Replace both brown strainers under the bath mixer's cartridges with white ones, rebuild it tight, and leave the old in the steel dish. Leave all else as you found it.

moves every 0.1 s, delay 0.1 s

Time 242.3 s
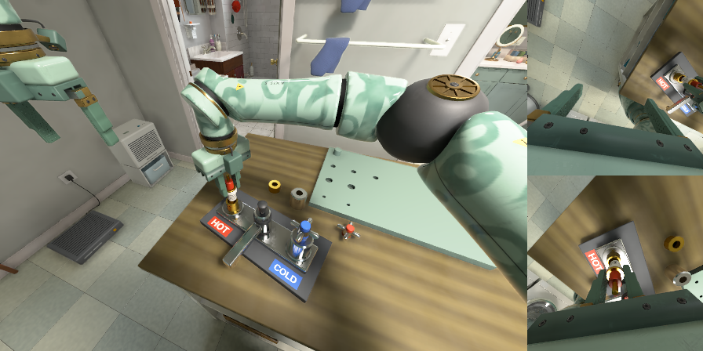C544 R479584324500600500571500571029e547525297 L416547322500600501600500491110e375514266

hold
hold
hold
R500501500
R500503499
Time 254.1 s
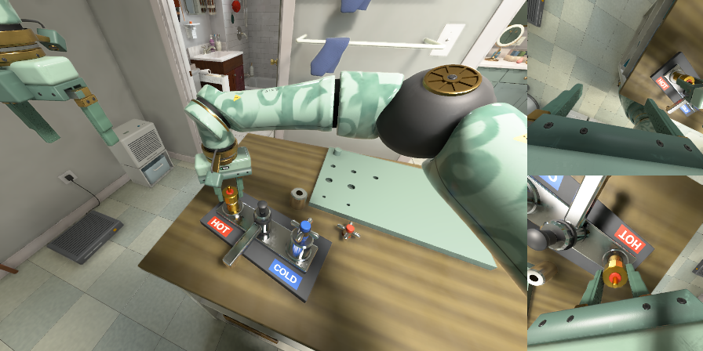C544 R479590323500600500403500474039e545523296 L416547322500600501600500491110e375514266

R500504499
R500504500
R500505500
hold
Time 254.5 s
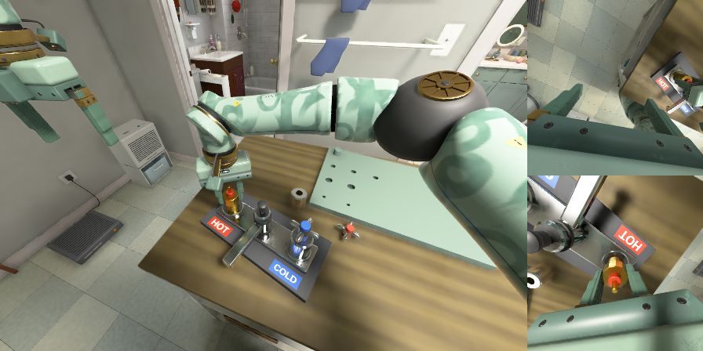C544 R479593323500600500403500475039e545524296 L416547322500600501600500491110e375514266

R500502499
hold
hold
R500502499501522500500
R500502499501545500500e502507502
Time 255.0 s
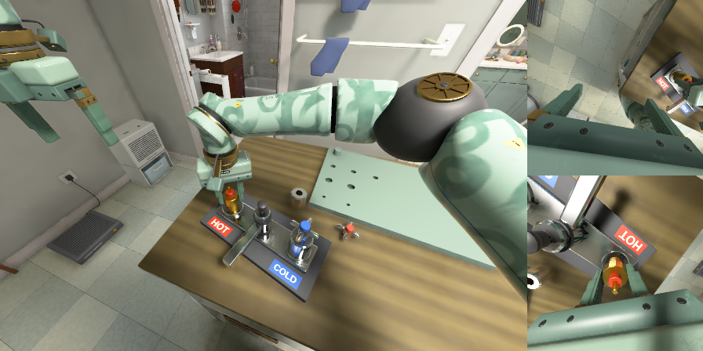C544 R479593323500600500403500478039e545525296 L416547322500600501600500491110e375514266

R500502499501555500500
R500502499501556500500
R500502499501556500500
R500502499501556500500
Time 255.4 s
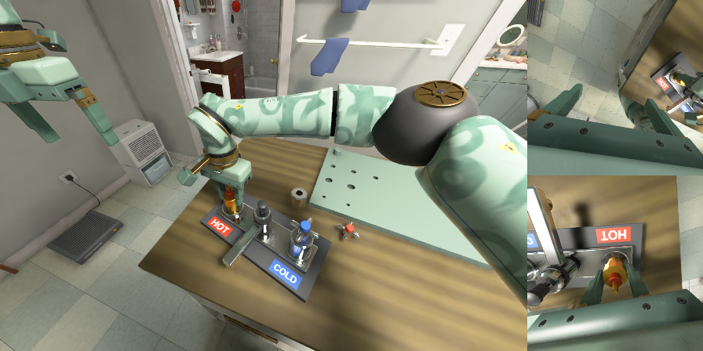C544 R479593323500600500415500553039e546527297 L416547322500600501600500491110e375514266

R500502499501557500500
R500502499501557500500
R500501499501556500500
R500501499501556500500
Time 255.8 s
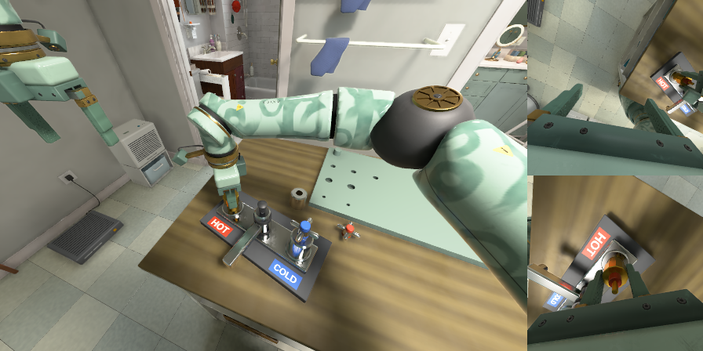C544 R479593323500600499481501598039e546528297 L416547322500600501600500491110e375514266

R500501499501556500500e501508502
R500501499501557499500
R500501499501557499500
R500501499502556499500
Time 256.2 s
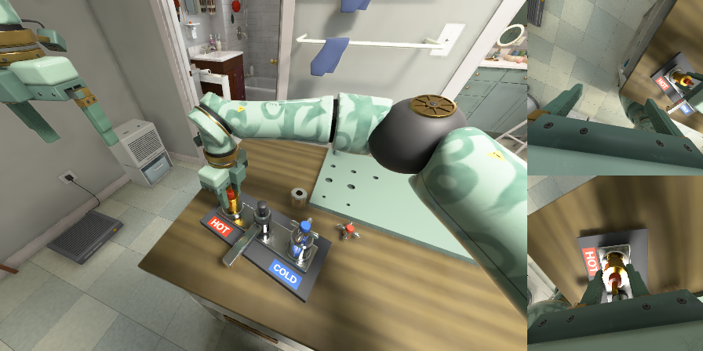C544 R479593323499600499559501581039e547531298 L416547322500600501600500491110e375514266

R500501499502556499500
R500501498501557499500
R500501498501557499500e500510501
R499501498501556499500
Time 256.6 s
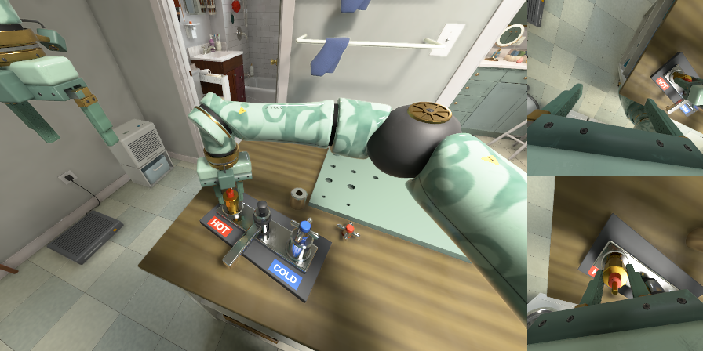C544 R479593323499600499599501513039e547533298 L416547322500600501600500491110e375514266

R499501498501556499500
R499501498501556499500
R499501498501556499500
R499501498501556499500
